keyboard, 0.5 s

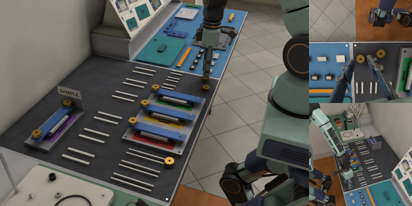R 201 646 1032, 0 100 0, -11 0 -99, 41. Base. Camera 1477, 0 62 79, 100 0 0

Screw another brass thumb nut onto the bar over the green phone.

> d2 f18 s1
